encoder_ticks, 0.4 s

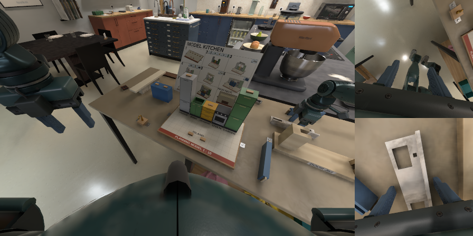R joints 96 63 -121 56 108 -70 111, 484 -570 14, 1 0 -100, -85 52 -1, 82. L joints 110 72 -83 132 112 -104 -102, 306 267 228, 1 0 -100, 25 -97 0, 62. Torso joints 449. Base. Head 0 47. Camera 109 0 466, 68 0 -73, 0 -100 0
3137,2765,669,2685,3272,1257,3308,82,3294,2863,1102,3549,3317,862,884,62,449,0,0,2048,2049,2582

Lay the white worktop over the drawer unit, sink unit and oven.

3136,2765,669,2685,3272,1257,3308,37,3294,2863,1102,3549,3317,862,884,62,449,0,0,2048,2048,2582
